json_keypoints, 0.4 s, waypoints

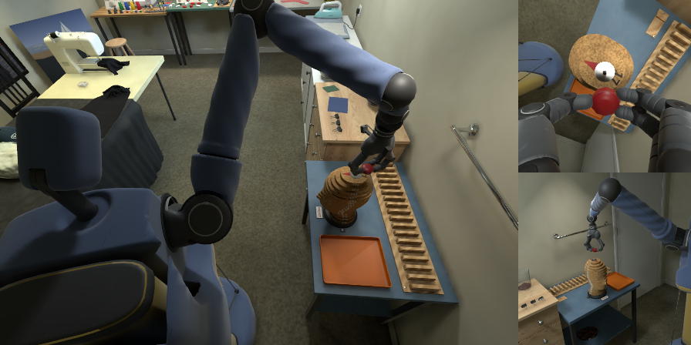R 205 -806 363, 0 0 -100, 14 -99 0, 33, tips 0 -28 158, 15 27 160, -15 26 159. Base. Camera -281 -339 1060, 63 -9 -77, -20 -98 -5
{"arm": {"points": [205.7, -806.3, 482.9, 201.8, -780.0, 363.0, 209.1, -832.0, 362.8], "thumb": [0.0, -28.3, 158.0], "index": [15.2, 27.2, 159.7], "middle": [-15.2, 26.1, 159.4]}, "base": [0.0, 0.0, 0.000]}

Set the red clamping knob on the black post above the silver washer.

{"arm": {"points": [222.1, -802.2, 474.4, 219.3, -783.2, 354.4, 224.5, -820.6, 354.3], "thumb": [0.0, -20.8, 154.5], "index": [15.2, 19.8, 157.0], "middle": [-15.2, 20.9, 157.5]}}
